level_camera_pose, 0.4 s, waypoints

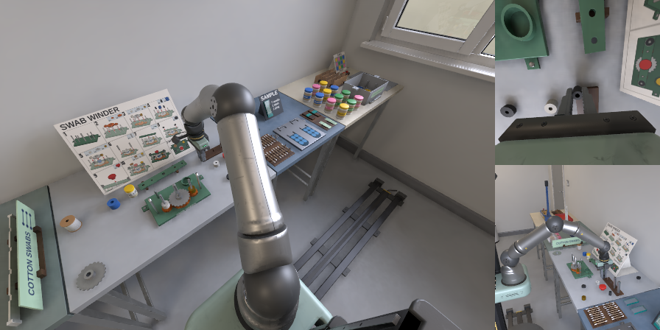R -211 645 650, 0 100 0, -63 0 77, 17. Base. Camera 675, 0 73 68, 100 0 0
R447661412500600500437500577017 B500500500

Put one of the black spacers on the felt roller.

R445654405500600500437500577010
